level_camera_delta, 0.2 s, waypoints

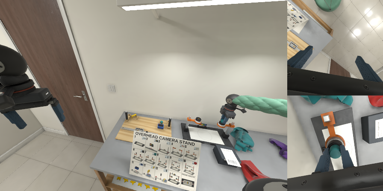R 671 589 591, 5 100 -1, -22 0 -97, 26. L -371 258 257, 0 100 0, -96 0 -29, 110. Base. Camera 796, 0 50 87, 100 0 0

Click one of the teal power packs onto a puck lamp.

R500501500500500500512 L499500499500500500500 B500500500
